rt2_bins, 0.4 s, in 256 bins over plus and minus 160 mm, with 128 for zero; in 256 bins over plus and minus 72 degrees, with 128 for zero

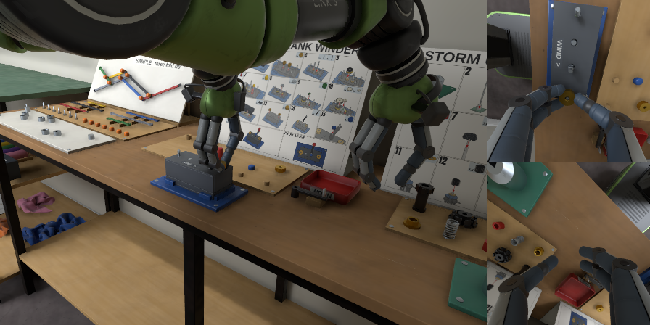R 450 -334 109, 1 0 -100, -68 73 0, 31, tips 0 -25 145, 12 23 146, -12 23 146. L 404 -56 75, -2 1 -100, 100 0 -2, 12, tips 0 15 143, 12 -14 145, -12 -14 145. Base. Camera -50 -405 302, 78 51 -37, 56 -82 5

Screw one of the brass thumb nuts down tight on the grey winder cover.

0 128 128 128 128 128 128 192 128 128 128 128 128 128 128 128 128 128 127 128 128 128 88 255 128 129 129 128 127 129 128 127 129 128 128 128
